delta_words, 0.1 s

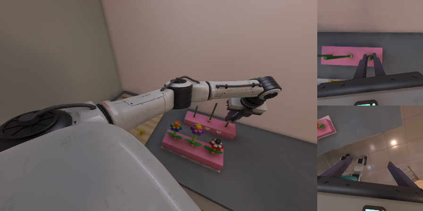R 385 212 -91, 0 100 0, 63 0 -78, 128. L 384 438 413, 9 94 33, 96 0 -27, 20. Base. Head 51 40. Camera 551, 0 64 77, 100 0 0

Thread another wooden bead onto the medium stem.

R right 0 L down 27 near 1 tipaway 0 close 19 B500500500
